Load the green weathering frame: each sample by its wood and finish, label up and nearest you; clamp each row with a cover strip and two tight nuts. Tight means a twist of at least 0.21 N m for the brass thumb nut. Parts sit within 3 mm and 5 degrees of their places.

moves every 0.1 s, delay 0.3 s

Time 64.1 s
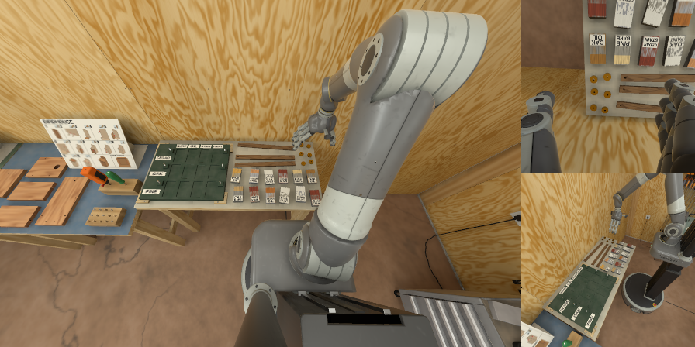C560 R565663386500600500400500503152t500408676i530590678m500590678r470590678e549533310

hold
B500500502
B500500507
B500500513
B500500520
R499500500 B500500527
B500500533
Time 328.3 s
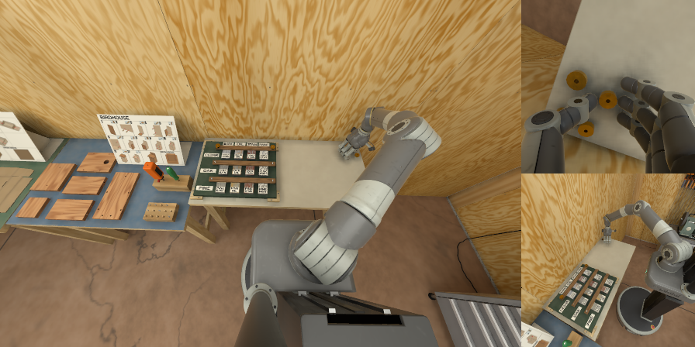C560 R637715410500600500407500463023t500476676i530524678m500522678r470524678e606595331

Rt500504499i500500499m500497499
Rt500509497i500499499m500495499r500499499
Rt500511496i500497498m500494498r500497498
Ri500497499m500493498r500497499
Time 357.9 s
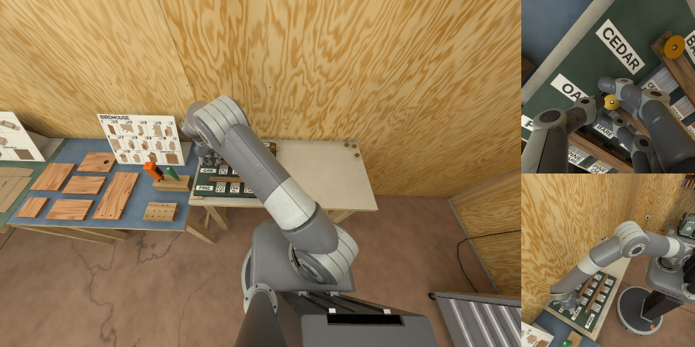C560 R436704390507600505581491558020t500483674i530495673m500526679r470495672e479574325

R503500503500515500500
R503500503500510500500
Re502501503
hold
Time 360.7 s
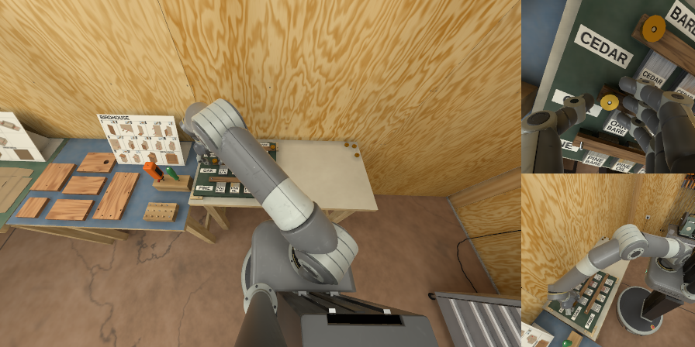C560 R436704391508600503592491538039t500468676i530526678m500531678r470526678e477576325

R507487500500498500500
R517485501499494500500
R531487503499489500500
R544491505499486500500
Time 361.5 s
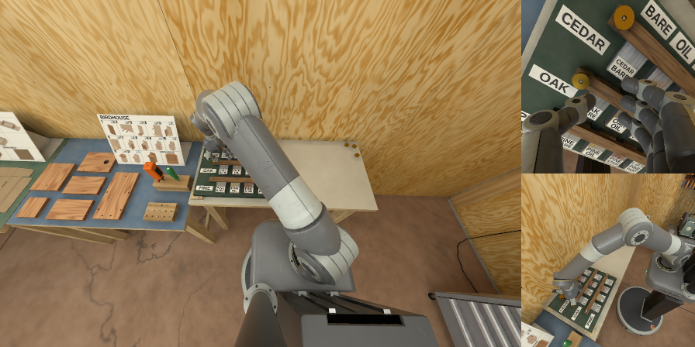C560 R454696392507600503583492556036t500470676i530527678m500529678r470528678e489563326

R555500504499485500500
R555500505499485500500
R555500505498485500500
R555500505498485499500
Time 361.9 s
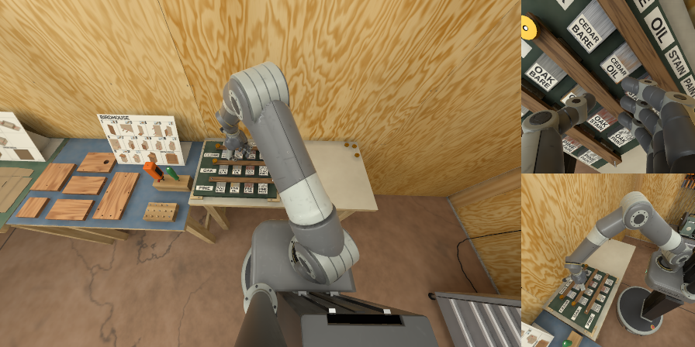C560 R482696394506600503565494576036t500470676i530527678m500529678r470528678e503556329

R555499505499485500500
R554499505499486500500
R556500505499486500500
R555500505499485500500
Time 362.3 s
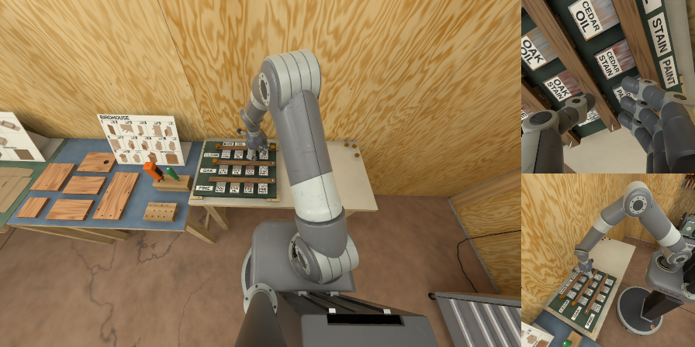C560 R503696396505600503548495588036t500470676i530527678m500529678r470528678e519553332

R555500505499485500500
R555500505499485500500e540501503
R556500505499485500500
R555500505499485500500
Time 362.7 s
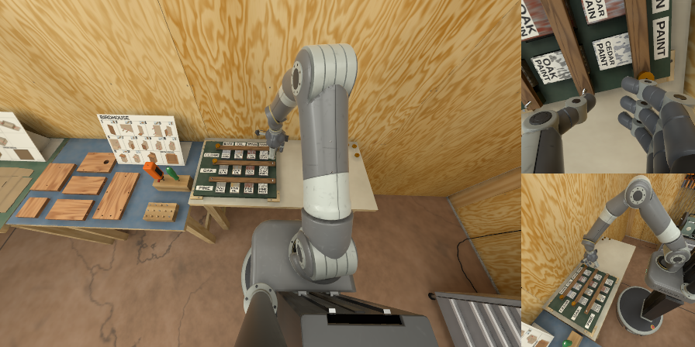C560 R530696398505600502524497597036t500470676i530527678m500529678r470528678e534551334

R555500505499485500500
R555500505499486500500
R555500505499486500500
R555500505499485500500
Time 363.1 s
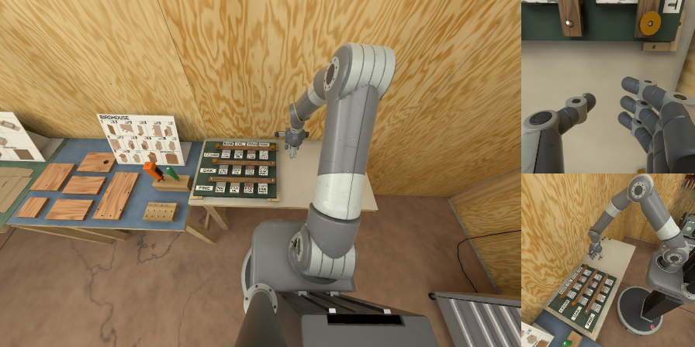C560 R552696400504600502503498600036t500470676i530527678m500529678r470528678e552552334

R555500505499485500500
R555500505500485500500
R554500505500485501500
R555499505499485501500
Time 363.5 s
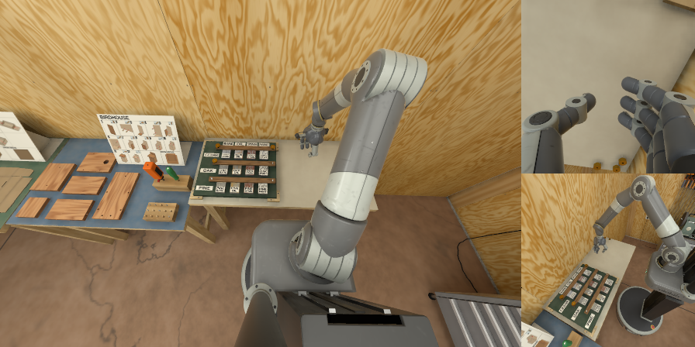C560 R579696402503600501478500598036t500470676i530527678m500529678r470528678e567556333

R555500505499485500500
R555501505500485500500
R555500505500485500500
R555500504500485500500
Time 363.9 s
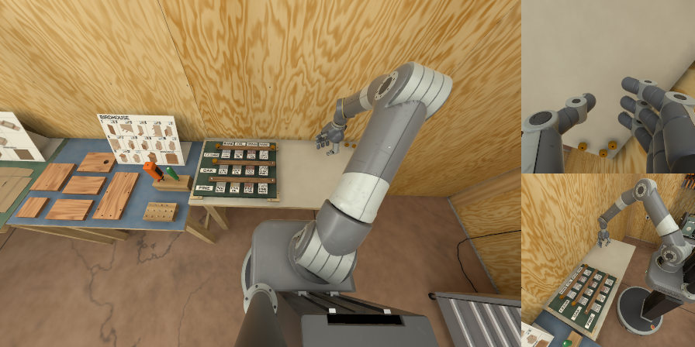C560 R603696404502600500456500590036t500470676i530527678m500529678r470528678e581562331

R555500505500485500500
R554500505500485500500
R554503505500485500500
R552507504500485500500
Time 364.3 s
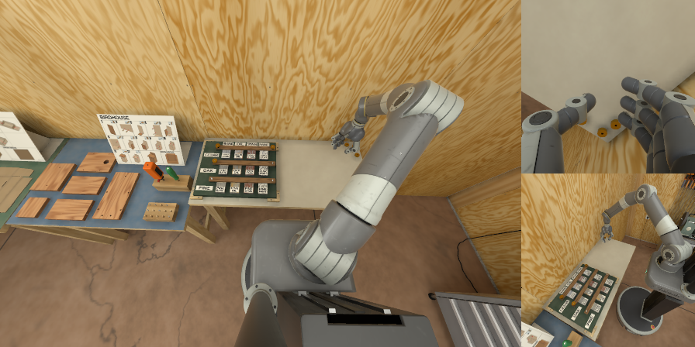C560 R625696405501600500438500579036t500470676i530527678m500529678r470528678e594572329

R541514504500485500500
R526521503500485500500
R513521502500486499500
R504515501501489499500
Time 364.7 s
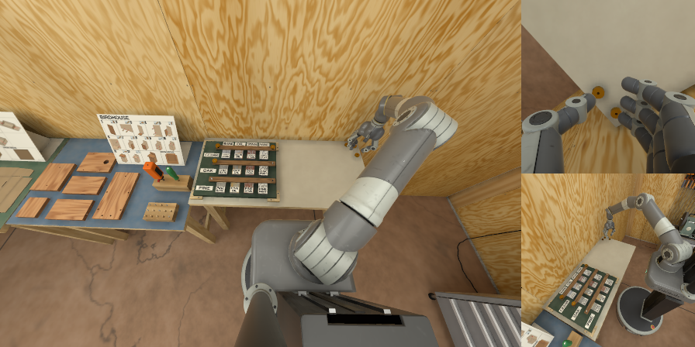C560 R646699407500600500422500562036t500470676i530527678m500529678r470528678e603587330

R500508500501493500500
R499503499500497500500
hold
hold
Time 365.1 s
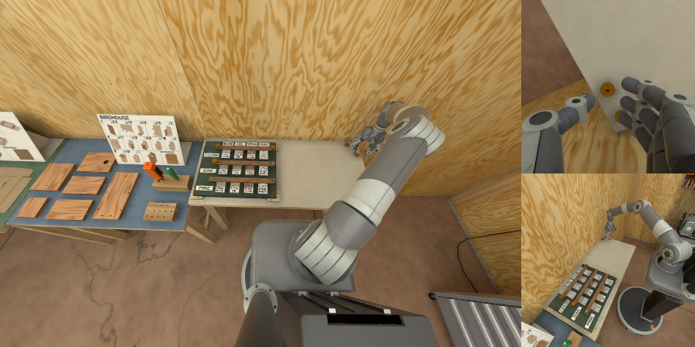C560 R650706407499600500412499548036t500470676i530527678m500528678r470528678e606594330

R500500500
R500504500
R500508500
R500512500
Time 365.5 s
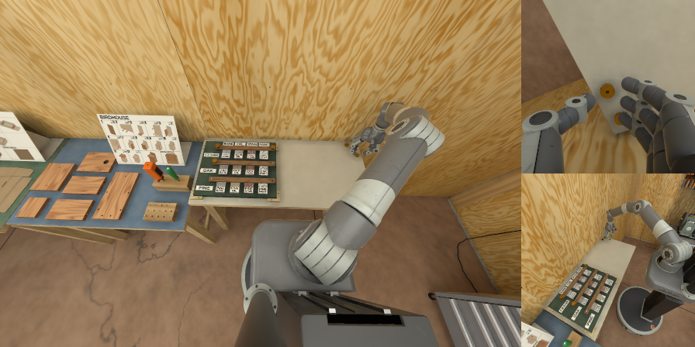C560 R650706407500600500412500548036t500470676i530527678m500529678r470528678e606594330

R500514500
R500514500
R500510500
R500507500
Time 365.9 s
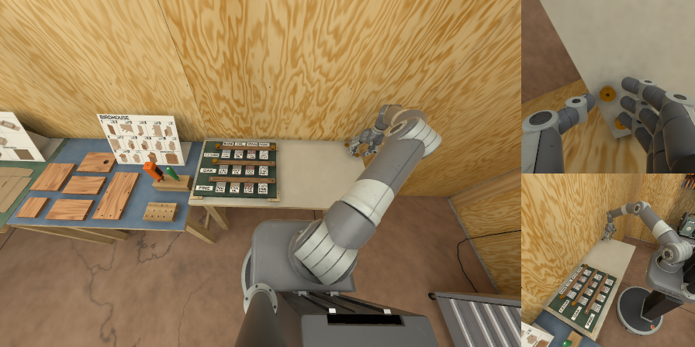C560 R650712407500600500412500548036t500470676i530527678m500528678r470528678e606597331

R500505500
hold
hold
hold
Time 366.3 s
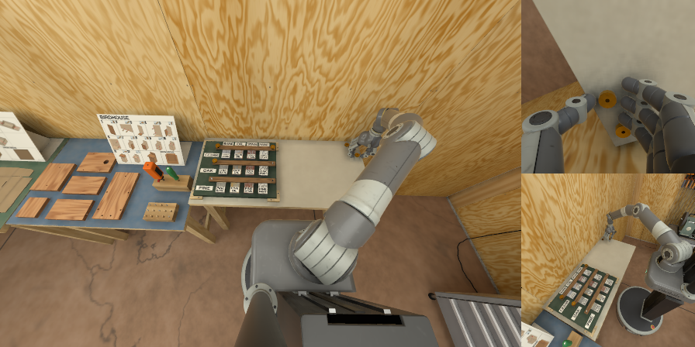C560 R650715407500600500412500548036t500470676i530527678m500528678r470528678e606600332

Rt500508500i500492500m500492500r500495500
Rt500510500i500491500m500490500
Rt500505500i500496500m500495500
Rt500499500i500496500m500501500r500495500
Rm500500499r500495500
Rt500501500i500501500r500499500
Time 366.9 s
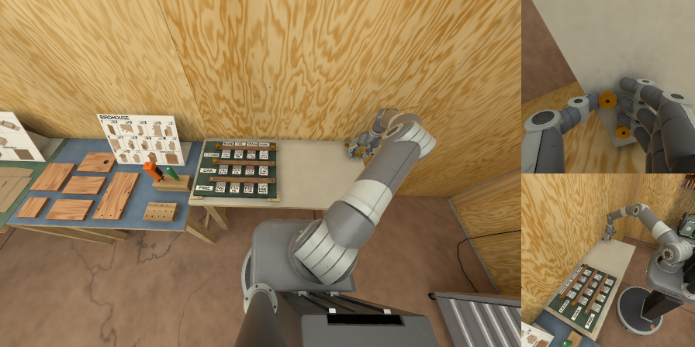C560 R650715407500600500412500548025t500475676i530521678m500523678r470524678e606600332

Rt500505499i500500499m500497500
Rt500509498i500498499m500495499r500499499
Rt500511497i500496499m500494499r500497499
Rt500508497i500498499r500498499
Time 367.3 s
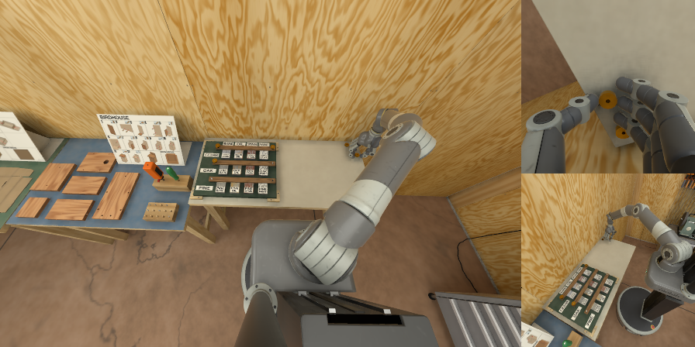C560 R650715407500600500412500548026t500475676i530520678m500524678r470521678e606600332

Rt500504499i500499500
R500500500t500502499i500501500r500501500
R500498500i500501501
R500494500
